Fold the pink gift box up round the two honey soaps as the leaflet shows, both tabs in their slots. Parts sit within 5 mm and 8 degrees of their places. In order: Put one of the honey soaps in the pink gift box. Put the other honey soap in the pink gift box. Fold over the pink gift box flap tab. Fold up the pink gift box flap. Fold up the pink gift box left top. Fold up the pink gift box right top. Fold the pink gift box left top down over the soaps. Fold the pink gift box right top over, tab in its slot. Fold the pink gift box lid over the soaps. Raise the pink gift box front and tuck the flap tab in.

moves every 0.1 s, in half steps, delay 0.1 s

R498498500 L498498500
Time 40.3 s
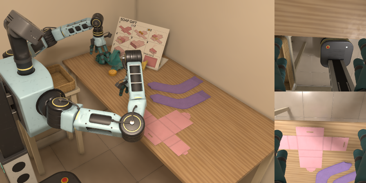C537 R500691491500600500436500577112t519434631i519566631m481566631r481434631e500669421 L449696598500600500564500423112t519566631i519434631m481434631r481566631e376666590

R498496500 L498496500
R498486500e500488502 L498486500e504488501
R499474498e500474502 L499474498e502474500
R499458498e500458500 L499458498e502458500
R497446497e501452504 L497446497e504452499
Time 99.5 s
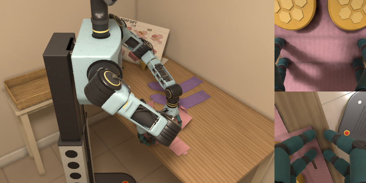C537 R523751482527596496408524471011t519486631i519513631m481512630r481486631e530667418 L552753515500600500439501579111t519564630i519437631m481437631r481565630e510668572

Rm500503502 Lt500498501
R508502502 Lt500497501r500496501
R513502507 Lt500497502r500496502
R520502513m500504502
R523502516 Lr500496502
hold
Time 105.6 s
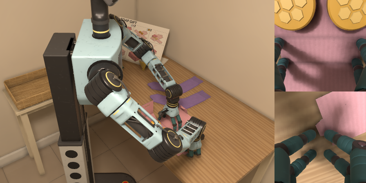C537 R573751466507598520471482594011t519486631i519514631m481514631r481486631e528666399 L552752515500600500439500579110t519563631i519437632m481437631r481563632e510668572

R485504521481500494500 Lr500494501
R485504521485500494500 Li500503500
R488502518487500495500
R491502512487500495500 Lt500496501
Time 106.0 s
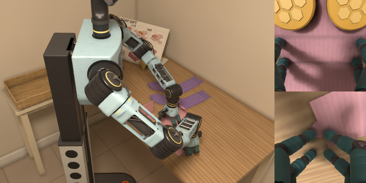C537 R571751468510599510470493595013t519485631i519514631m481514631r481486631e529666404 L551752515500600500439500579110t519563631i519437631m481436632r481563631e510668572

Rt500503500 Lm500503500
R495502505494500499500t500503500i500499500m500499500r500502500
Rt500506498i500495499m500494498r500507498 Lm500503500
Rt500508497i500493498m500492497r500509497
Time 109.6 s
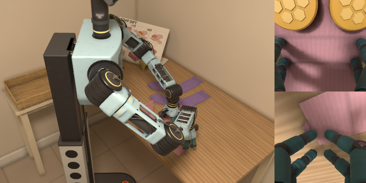C537 R569747472511599506471497596010t519487631i519514631m481514631r481487631e530665405 L552752515500600500439500579109t519562631i519437631m481437631r481562632e510668572

R519502472511500505500 Lt500502499
R512516482504500501500
R506532493496500499500
R500530502 Li500496499r500504499
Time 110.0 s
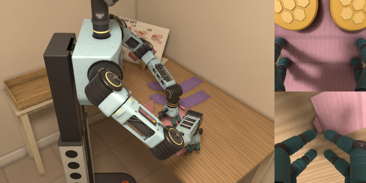C537 R572748467509599513471491595011t519486631i519514631m481514631r481487631e529665402 L552752515500600500439500579109t519563631i519438631m481438631r481562631e510668572

hold
R500504502
Li500496498m500496499r500505498
Lt500502500
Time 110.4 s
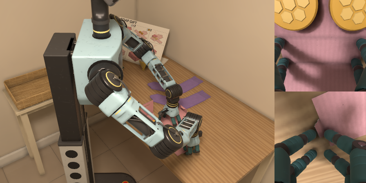C537 R572751468510599510471493595011t519486631i519514631m481514631r481487631e529666403 L552753515500600500439500579110t519563631i519437631m481437631r481563631e510668572

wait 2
Li500496499r500504499
R500500502
hold
Lr500501500
Li500499500r500499501
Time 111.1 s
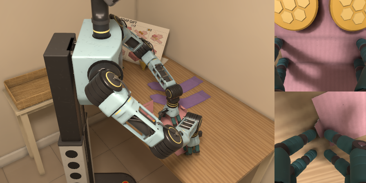C537 R572751468510599510471493595011t519486631i519514631m481514631r481487631e529666403 L552753515500600500439500579112t518563631i519434630m481437631r481567630e510668572

hold
Li500500501r500498501
R497500503498500500500 Li500501500r500497500
R493502513494500499500 L493512503i500501500
R490500518489500495500 Li500502500r500496500
R487500522479498493500 Lr500496501
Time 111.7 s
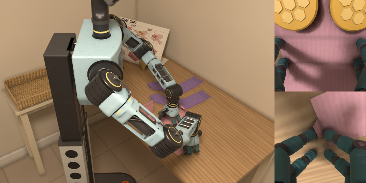C537 R571751469510599508471496596011t519486631i519513631m481514631r481487631e529666405 L552753515500600500439500579112t518563631i519435630m481437631r481565630e510668572

R488500518473500492500t499500500 Lt501502499i500502501
R490498516473500492500i500502501 Li500502501r500497501
R491496512479500493500i500504501 Li500503501m500497498r500497502
R491494510t500501500i500504502
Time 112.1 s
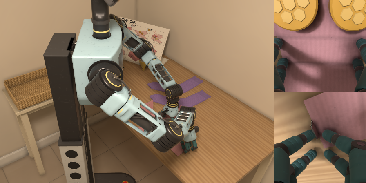C537 R570751471515599493470511595011t518485631i519512630m481514631r481487631e530666412 L552753515500600500439500579112t518563631i519435630m481436631r481564630e510668572

R492494508500500500500t500502499i500504502 Li500504502r500496502
R492496508510500502500i500504501 Lm500498499
R492498506515500506500t501503499i500503501 Li500504502
R492498506519500506500 Li500505502m500498500
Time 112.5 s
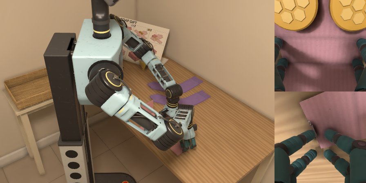C537 R569750473515599495470510595014t518485631i519515631m481514631r481487631e530666412 L552753515500600500439500579112t519563631i519435631m481436630r481564631e510668572

R495500505519500506500i500499500 Lt501501500
R495502503518500504500 Li500506502r500495502
R496506501514500503500t500502500i500498499 Lm500499500
R498506500510500502500
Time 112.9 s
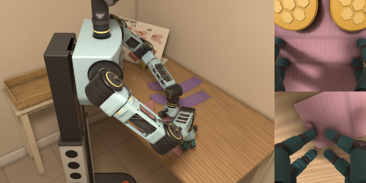C537 R568750474512599505470499595012t519486631i519515632m481514631r481487631e529667408 L552753515500600500439500579112t519563631i519435631m481436631r481564631e510668572

Li500506502
Li500507501m500499500
R500494500502500500500 Li500507501
R501476496504500501500t500499500 Li500507502
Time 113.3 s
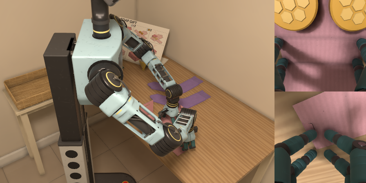C537 R568751474510599508470495595010t519488631i519514631m481514631r481487631e529667407 L552753515500600500439500579111t519563631i519436630m481436631r481564631e510668572

R509466488508500502500 Li500507502r500494501
R518472473513500505500
R522494468515500506500
R516520477 Li500507503m500500501
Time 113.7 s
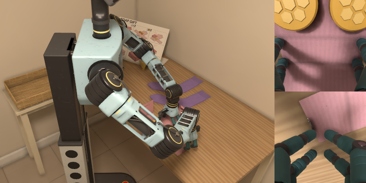C537 R570746470508599515470488595011t519487631i519514631m481514631r481487631e529665401 L552753515500600500439500579111t519563631i519437631m481436631r481563631e510668572

R507530489 Lr500494502
R500524498
hold
hold
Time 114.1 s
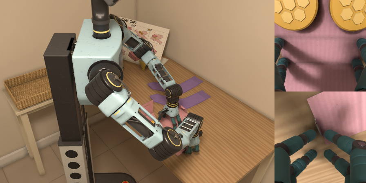C537 R571750469507598517470486594011t519487631i519514631m481514631r481487631e528666401 L552752515500600500439500579111t519563631i519437631m481436632r481563631e510668572

Lm500500499
hold
Lm500501499
R498502501502502500500
R495502503504502501500 L495514503t500500499
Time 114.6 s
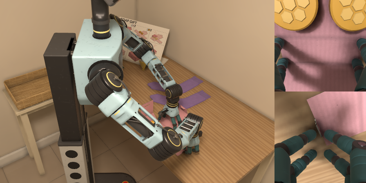C537 R571751469508598517470486594011t519487631i519514631m481514631r481487631e528667401 L552753515500600500439500579111t519564631i519437631m481437631r481563631e510668572

R492502506506502501500
R492502508504500501500 Li500507502r500495503
R491502510498500500500 Lt500500501
R491502512 Lt500500501m500501501r500494503
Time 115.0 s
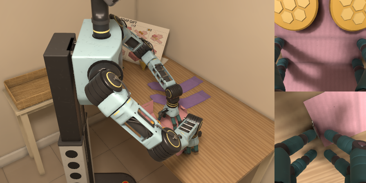C537 R570751470507598519471483594011t519487631i519514631m481514631r481487631e527667401 L552753515500600500439500579110t519564630i519437631m481437630r481564631e510668572

R490502516500500500500e504498507 Li500506501
R491500514504500501500 L493514504m500500501
R491500510 Lr500493502
R494500507t500501500
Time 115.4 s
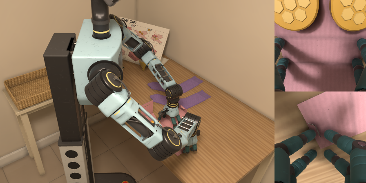C537 R569751472507598519471484594013t519484631i519514631m481514631r481487631e528667402 L552753515500600500439500579110t519564631i519437631m481437631r481564632e510668572

R495496505
R497492503t500503499 Lt500499500
R497486503t500505499 Li500505502r500493501
R497480503
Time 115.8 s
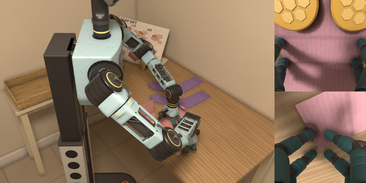C537 R569750472507598520471483594015t518483632i519514631m481514631r481487631e528667401 L552753515500600500439500579110t519563631i519437631m481436631r481563631e510668572

R497474503t500506498
R497472505 Lt500499501
R494468509t500507498 Lm500502500
R491464512
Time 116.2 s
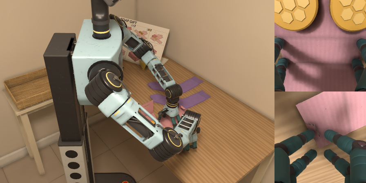C537 R569746472507598520471483594013t518484632i519514631m481514631r481487631e528665400 L552753515500600500439500579111t518563631i519437631m481436631r481563631e510668572

R488462518t501507498 Lr500494502
R492468519504492509500t501494498i500511500m500511500r500488500
R501484513509478525500t501488498i500515500m500515500r500485500 Li500506502m500502501
R503504495515466532500t500485499i500513500m500513500
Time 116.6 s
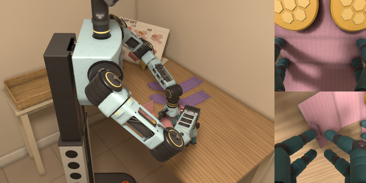C537 R567740474506598520470483594013t519486631i519515631m481515631r481485631e529664399 L552753515500600500439500579111t518563631i519437631m481436631r481563631e510668572

R487522468520460527500t500489500
R463534446520460519500t500496501
R445544438518460512500
R438542447514466509500 Li500506503r500495503
